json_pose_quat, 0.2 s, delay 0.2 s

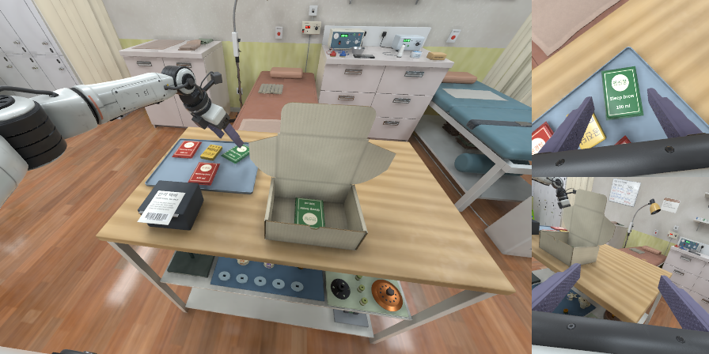R 274 -465 950, 83 56 -7, 56 -82 13, 128. L 721 255 891, 44 -23 -87, -47 -88 0, 88. Base. Head 11 43. Camera 151 16 1268, 72 14 -68, 19 -98 0
{"right": {"position": [0.274, -0.465, 0.950], "rotation": [0.155, -0.684, -0.261, -0.664], "gripper": 0.128}, "left": {"position": [0.721, 0.255, 0.891], "rotation": [0.062, 0.938, -0.233, 0.251], "gripper": 0.088}, "base": [0.000, 0.000, 0.000], "head": [0.189, 0.751]}

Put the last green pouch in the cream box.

{"left": {"position": [0.728, 0.251, 0.874]}, "head": [0.187, 0.751]}
